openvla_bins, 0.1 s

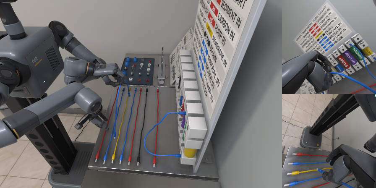R -173 148 800, 46 67 58, -65 -19 74, 30, tips 17 23 123, 26 70 125, 6 69 124, -15 70 121. L -88 -48 799, 59 56 58, -80 48 36, 0, tips 18 -37 108, 24 -50 109, 6 -45 64, -14 -43 57. Base. Camera 791, -3 -74 -67

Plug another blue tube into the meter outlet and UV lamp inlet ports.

128 128 128 128 128 128 79 128 128 128 128 128 128 128 128 128 128 128 128 122 132 131 128 128 128 0 128 128 128 128 128 128 128 128 128 128 128 128 128 128 128
